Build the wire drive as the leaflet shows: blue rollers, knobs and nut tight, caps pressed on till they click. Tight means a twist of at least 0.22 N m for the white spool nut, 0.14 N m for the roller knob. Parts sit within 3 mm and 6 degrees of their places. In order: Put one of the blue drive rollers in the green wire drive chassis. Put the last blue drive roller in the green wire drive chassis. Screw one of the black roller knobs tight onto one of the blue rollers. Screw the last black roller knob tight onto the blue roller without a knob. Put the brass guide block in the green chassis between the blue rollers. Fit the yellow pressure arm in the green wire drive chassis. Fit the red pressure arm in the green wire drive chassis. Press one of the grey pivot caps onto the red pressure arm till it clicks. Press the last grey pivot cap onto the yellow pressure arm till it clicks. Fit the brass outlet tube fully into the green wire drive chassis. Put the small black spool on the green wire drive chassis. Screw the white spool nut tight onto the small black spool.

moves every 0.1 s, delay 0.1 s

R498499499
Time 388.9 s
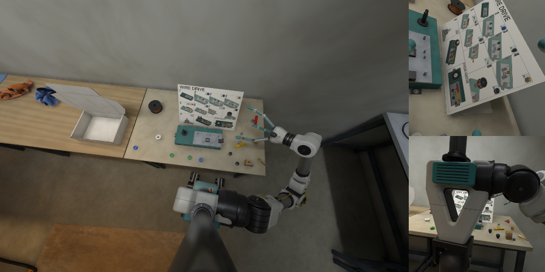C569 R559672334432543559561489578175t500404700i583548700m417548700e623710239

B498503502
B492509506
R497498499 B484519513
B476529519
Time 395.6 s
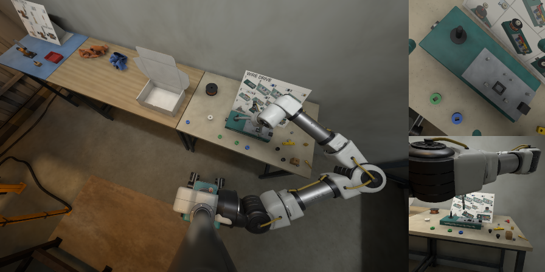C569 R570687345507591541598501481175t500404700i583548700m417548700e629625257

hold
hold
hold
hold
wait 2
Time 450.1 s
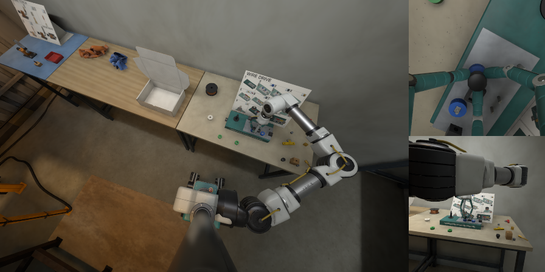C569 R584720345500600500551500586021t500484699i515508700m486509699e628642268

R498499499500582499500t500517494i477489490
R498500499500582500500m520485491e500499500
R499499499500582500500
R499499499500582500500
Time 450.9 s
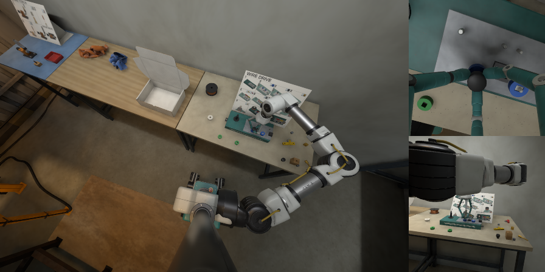C569 R584720345500600499577499436020t500484699i515508699m486509699e627639268

R498500499500582500500
R499500499500582500500e501502499
R499499498500582500500
R498499499500582499500i477490491m521485490
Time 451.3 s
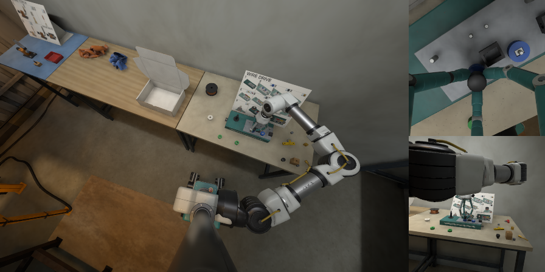C569 R584720345500600499501499400020t500484699i514508699m486509699e627638268

R498499499500582499500e501498500
R498499499500582499500
R498499498500583500500
R498499499500583500500
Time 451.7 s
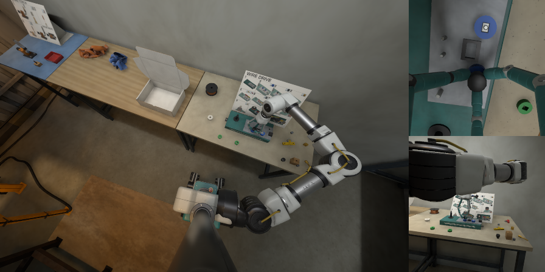C569 R584720345500600499424499435020t500484699i514508699m486509699e627637268

R498499499500583500500e501500498
R498499499500582500500
R498499499500582500500
R498499499500578500500e500499499
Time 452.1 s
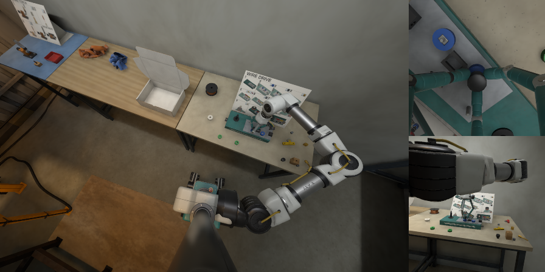C569 R584720345499600500401499516020t500484699i514508699m486508699e627636268

R498499499500558500500
R498499499500535500500
hold
hold
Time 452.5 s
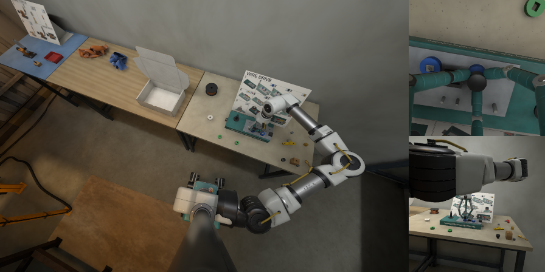C569 R584719345499600500427499569020t500484699i514508699m486508699e626634267

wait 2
Rt500513496i483492494m516488493
Rt500504499i494497498m506496498
R498499499500499500500t500499500i501500500m499500500
R498500499500495500500t500499500i501501500m499501500
R498500499500475500500t500499500i501501500m499501500
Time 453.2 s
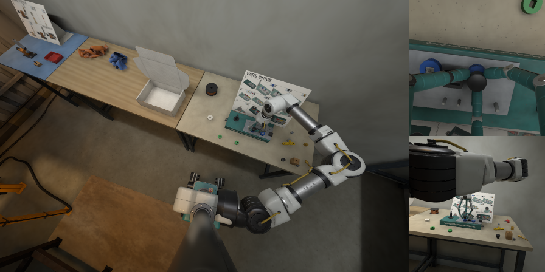C569 R584719345499600500429499571023t500482699i515508699m485509699e626634267

R499500499500452500500t500498500i501501500m498501500
R499500499500433500500t500494500i505503500m495503500e501508501
R499500499500424500500i505503500
R498500499500420500500
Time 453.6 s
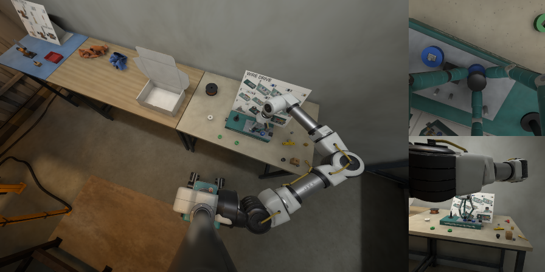C569 R584719345499600500408499539030t500479699i518510700m481511700e627635267

R498500499500419500500
R498500499500418500500e501509502
R498500499500418500500
R498500499501418500500
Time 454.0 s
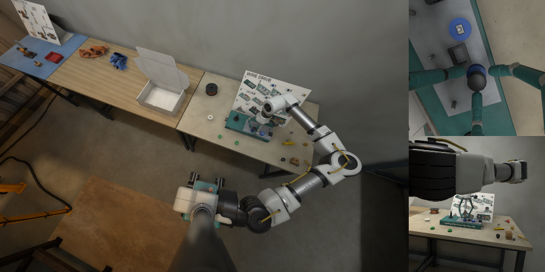C569 R584720345499600499410499457037t500475699i521512700m478513700e627637268

R498500499501418500500e501506501
R498500499501418500500
R498500499500418500500
R498500499500418500500
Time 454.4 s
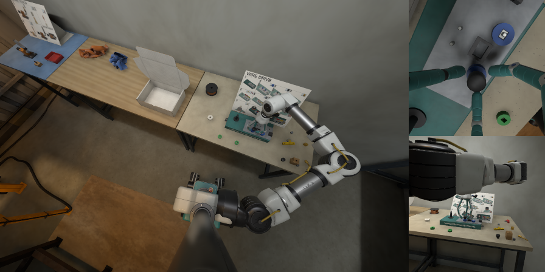C569 R584720345500600499474499403037t500475699i521512700m478513700e627638268

R498500499500418500500
R498500499500418500500e502508499
R498499499500418500500
R498499499500418500500e502506498
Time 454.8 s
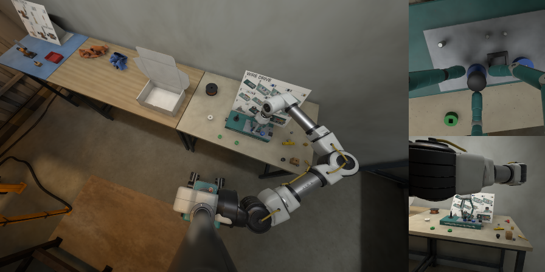C569 R584720345500600499557499418037t500475699i521512700m478513700e627639268

R498499499500418500500
R499500499500418500500
R499500499500418500500e502506498
R499501499500418500500
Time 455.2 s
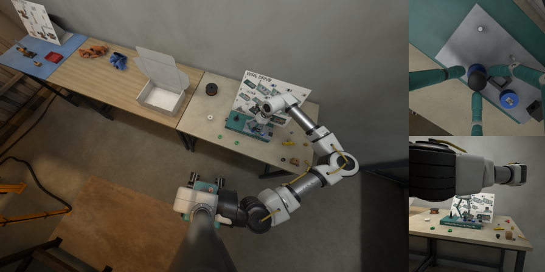C569 R584719345501600500600499490037t500475699i521512700m478513700e627640268

R498500499500418501500
R498499499500418500500
R498500499500418500500e502507498
R499500499500418500500
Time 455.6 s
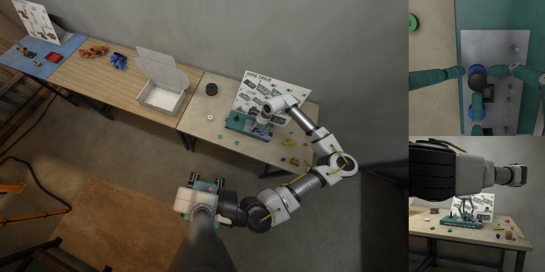C569 R584720345500600500572500570037t500475699i521512700m478513700e628641268

R498500499500422500500
R498500499500442500500
R498500500500465500500
hold
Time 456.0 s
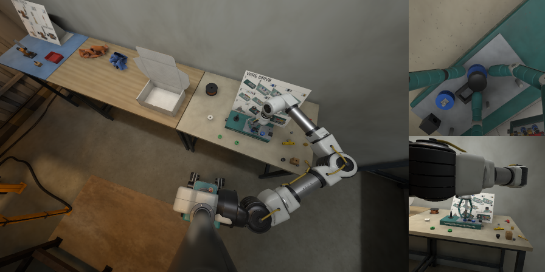C569 R584720345500600501499499600037t500475699i521512700m478513700e628642268

hold
hold
hold
Rt500502500i498499500m503498500
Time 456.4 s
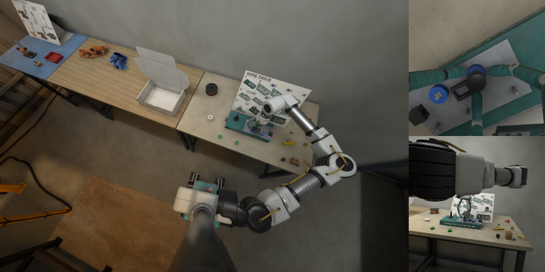C569 R584720345500600501485499599037t500475699i521512700m478513700e628643268

Rt500504500i496497500m505497500
R499500499500501500500t500504500i496497500
Rt500504500i496498500m505497500
Rt500504500i495498500m505497500
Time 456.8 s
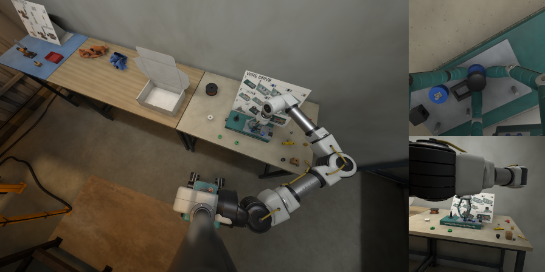C569 R584720345500600501485499599027t500480699i517510700m483510700e628643268

R498499499500505500500t500504500i496498500m505497500
R498499499500524500500t500501500i498499499m502498499e500500500
R498500499500547500500t500507498i490494496m511494496
R498500499500566500500t500513495i481490492m519488492
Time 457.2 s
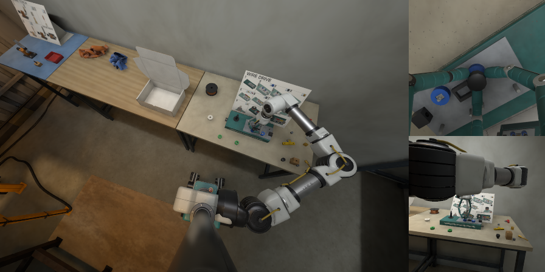C569 R584720345500600500497500600023t500482700i516508700m485509700e628642268

R498500499500576500500t500517493i476488490m523485489
R498499499500580500500t500516494m522485490e500500500
R498499499500581500500i477489491m521485490
R498499499500582500500
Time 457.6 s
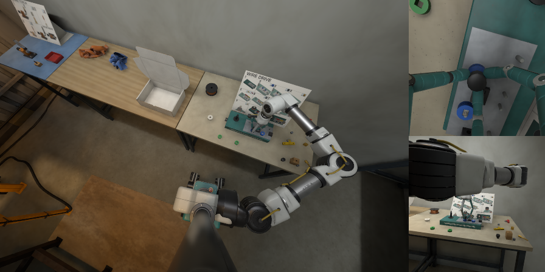C569 R584720345500600500568500573020t500483698i515508699m487509699e628642268

R498499499500582499500e500499500
R498499499500582499500
R498499499500582499500
R498499499500582500500e500499500
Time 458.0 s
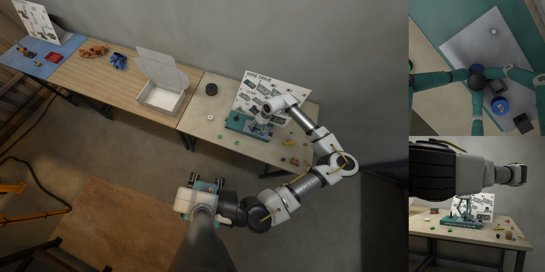C569 R584720345501600500600499496020t500483698i515508699m487509699e627640268

R498499499500582500500
R498499499500582500500
R498499499500583500500i477490491m521484490
R499499499500583500500e501502499
